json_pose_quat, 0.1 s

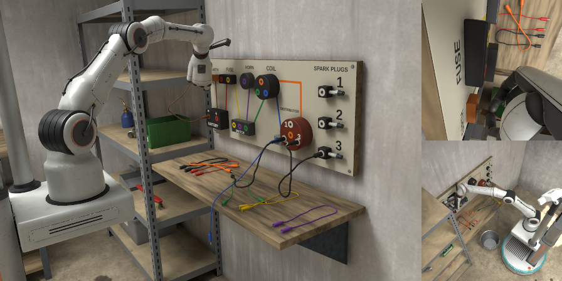R 790 495 1137, 46 85 -24, -19 -17 -97, 0, tips 25 51 156, 26 77 157, 9 64 89, -15 61 79, -32 60 72. Base. Camera -118 -1049 1315, 49 83 -26, 85 -52 -7
{"arm": {"position": [0.790, 0.495, 1.137], "rotation": [0.605, -0.753, 0.226, -0.125], "gripper": 0.000, "thumb": [0.025, 0.051, 0.156], "index": [0.026, 0.077, 0.157], "middle": [0.009, 0.064, 0.089], "ring": [-0.015, 0.061, 0.079], "little": [-0.032, 0.060, 0.072]}, "base": [0.000, 0.000, 0.000]}

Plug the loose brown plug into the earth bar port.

{"arm": {"position": [0.792, 0.494, 1.138], "rotation": [0.604, -0.754, 0.226, -0.125], "thumb": [0.028, 0.078, 0.141], "index": [0.033, 0.050, 0.137], "little": [-0.031, 0.060, 0.072]}}
